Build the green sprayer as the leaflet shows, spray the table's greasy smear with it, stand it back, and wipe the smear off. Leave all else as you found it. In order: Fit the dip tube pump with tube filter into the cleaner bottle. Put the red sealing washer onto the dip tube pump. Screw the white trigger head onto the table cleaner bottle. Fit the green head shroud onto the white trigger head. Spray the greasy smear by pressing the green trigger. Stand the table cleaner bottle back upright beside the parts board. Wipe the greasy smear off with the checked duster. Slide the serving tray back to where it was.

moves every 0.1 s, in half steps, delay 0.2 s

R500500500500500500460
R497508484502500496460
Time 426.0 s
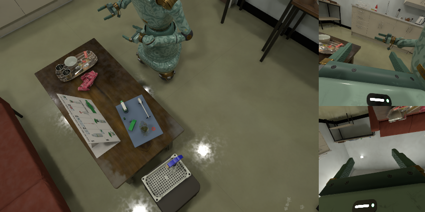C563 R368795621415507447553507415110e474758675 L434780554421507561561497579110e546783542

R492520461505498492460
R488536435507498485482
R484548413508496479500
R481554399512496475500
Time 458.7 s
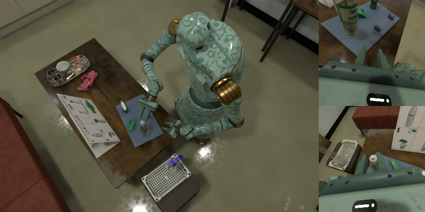C563 R466784368460556428413500549028e473771477 L496824376432558544554499584031e606785365

L460530528
L476526518500500500500
L489516507
L498506502
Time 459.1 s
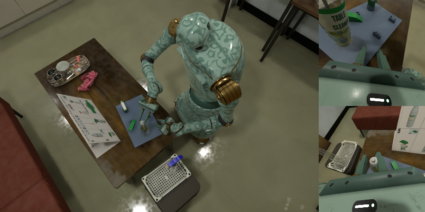C563 R465784366459556428413500549028e473771475 L484831384432557546556500583031e593789369

hold
hold
R500510498
R498518496
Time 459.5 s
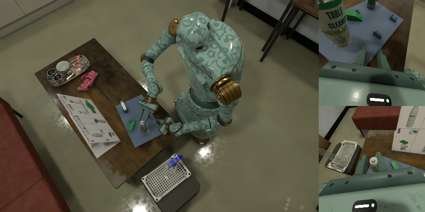C563 R465784366459556428413500549028e473771475 L484833384432557546556500583031e591789370

R500518496
R500514498
hold
hold
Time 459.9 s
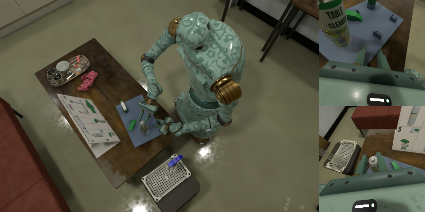C563 R464788365459556428413500549028e473771475 L484833384432557546556500583031e591789370

hold
R502500500500500500472
hold
hold
hold
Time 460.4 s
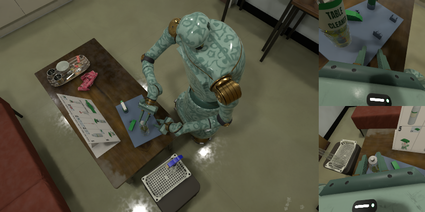C563 R464789365459556428413500549026e474772475 L484833384432557546556500583031e591789370

R500498502
R500490502
R500480500
R502474500
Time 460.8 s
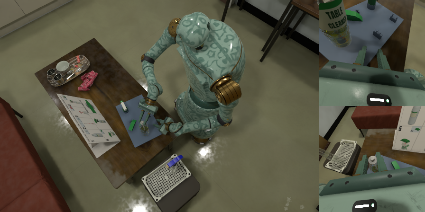C563 R464789365460556428413500549026e474772475 L484833384432557546556499583031e591789370

R500474500
R500476500
R500478500
R500486500
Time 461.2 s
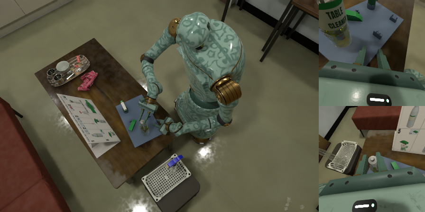C563 R465784365460556428413500549026e472771474 L484833384432557546556500583031e591789370

hold
hold
hold
R502514500
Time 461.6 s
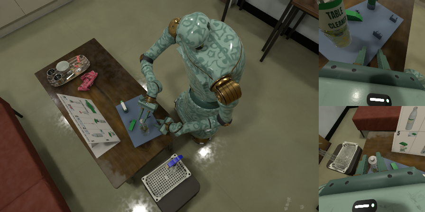C563 R464781365460556428413500549026e472770473 L484833384432557546556500583031e591789370

R502528500
R500534500
R500530502
R500518502
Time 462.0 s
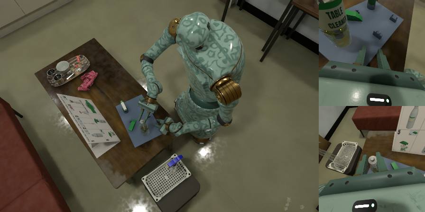C563 R465784365460556428413500549026e473770474 L484833384432557546556500583031e591789370

R502504502500500500510
R502500500500500500506
hold
hold
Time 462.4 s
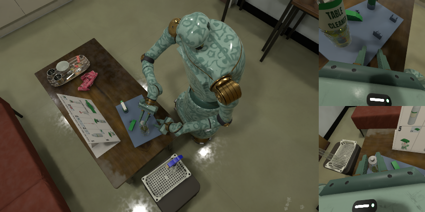C563 R464788365459556428413500549030e473771475 L484833384432557546556500583031e591789370

hold
R500496500
R500494500
R502494500
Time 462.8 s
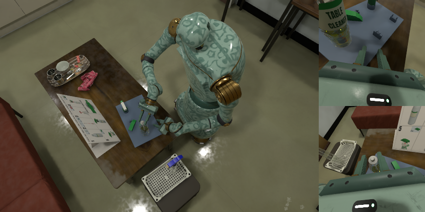C563 R465789365459556428413500549032e473771475 L484833384432557546556500583031e591789370

hold
hold
R500500500500500500469
hold
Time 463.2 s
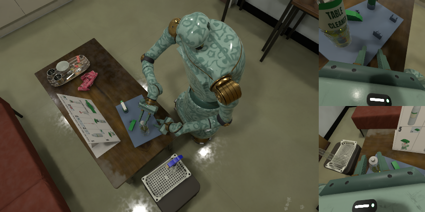C563 R465788365459556428413500549032e473771475 L484833384432557546556500583031e591789370

hold
hold
R502494502
R502478502
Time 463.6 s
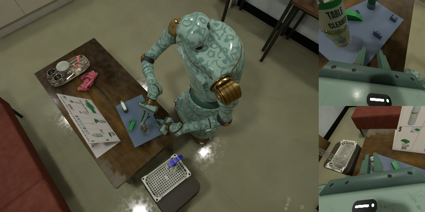C563 R465788365459556428413500549011e473771475 L484833384432557546556500583031e591789370

R500460500
R500452500
R500450500
R500454500
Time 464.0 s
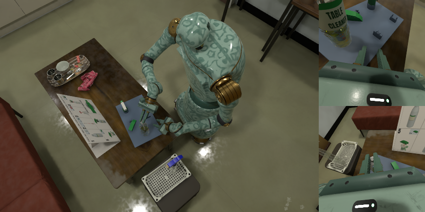C563 R465784365459556428413500549011e472770474 L484833384432557546556500583031e591789370

R500460498
R502476500
hold
R500498500
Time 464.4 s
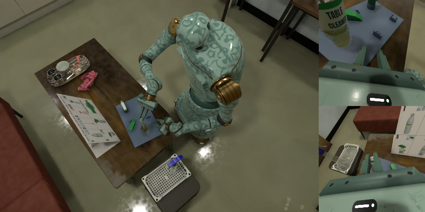C563 R465774365460556428413500549011e470768471 L484833384432557546556500583031e591789370

hold
hold
hold
hold
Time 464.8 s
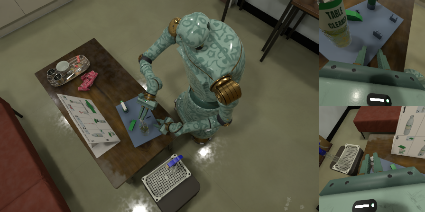C563 R465773365459556428413500549011e470767471 L484833384432557546556499583031e591789370

hold
hold
hold
hold
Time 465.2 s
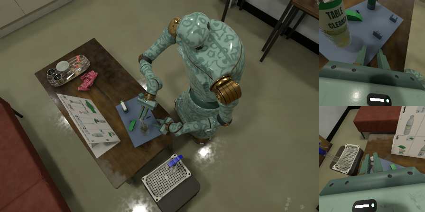C563 R465773365459556428413500549011e470767471 L484833384432557546556500583031e591789370

hold
hold
hold
hold
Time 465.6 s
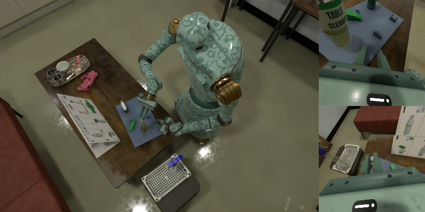C563 R465773365459556428413500549011e470767471 L484833384432557546556500583031e591789370

hold
hold
hold
hold
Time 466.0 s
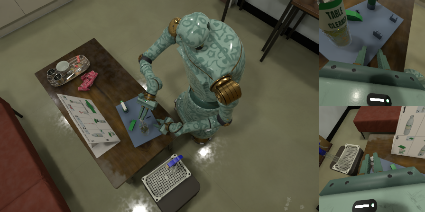C563 R465773365459556428413500549011e470767471 L484833384432557546556500583031e591789370

hold
hold
hold
hold
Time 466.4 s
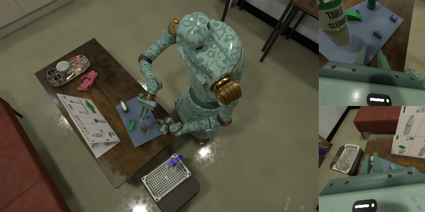C563 R465773365459556428413500549011e470767471 L484833384432557546556500583031e591789370

hold
hold
hold
hold
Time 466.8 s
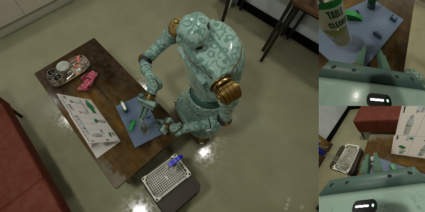C563 R465773365459556428413500549011e470767471 L484833384432557546556500583031e591789370

hold
hold
hold
hold
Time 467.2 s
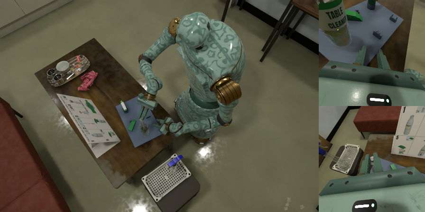C563 R465773365459556428413500549011e470767471 L484833384432557546556500583031e591789370

hold
hold
hold
hold
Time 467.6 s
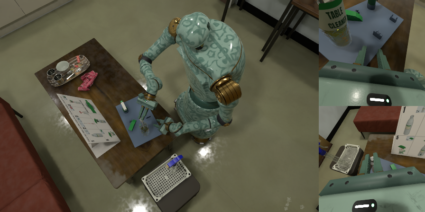C563 R465773365459556428413500549011e470767471 L484833384432557546556500583031e591789370

hold
hold
hold
hold
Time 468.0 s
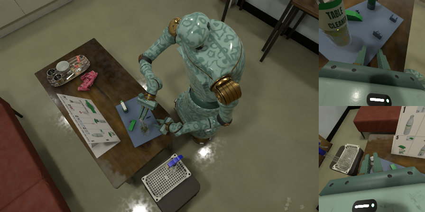C563 R465773365459556428413500549011e470767471 L484833384432557546556500583031e591789370

hold
hold
hold
hold
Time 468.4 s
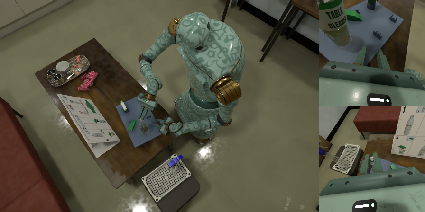C563 R465773365459556428413500549011e470767471 L484833384432557546556500583031e591789370

hold
hold
hold
hold
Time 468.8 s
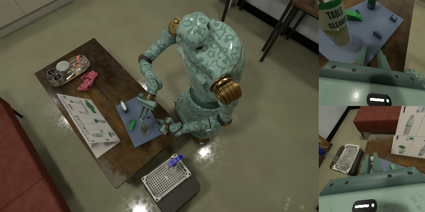C563 R465773365459556428413500549011e470767471 L484833384432557546556500583031e591789370

R500474500
R500448500e494490480
R502436500
R502436500
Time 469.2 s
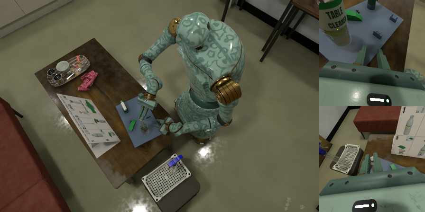C563 R465771365459556428413500549011e469767470 L484833384432557546556499583031e591789370

R500436500
R502440500
R502448500
R500456500
